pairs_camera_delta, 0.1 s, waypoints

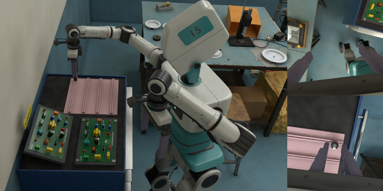R -376 -127 1867, -7 76 65, -2 -65 76, 34. L 31 156 1177, -7 76 65, -40 -62 68, 128. Base. Camera 1202, 7 -76 -65

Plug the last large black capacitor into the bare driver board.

R: position x=-3 y=+10 z=+6 rotation rx=+0.1 ry=-0.2 rz=-0.1 | L: position x=+0 y=+0 z=+0 | base forward=+0 left=+0 turn_left=+0.0
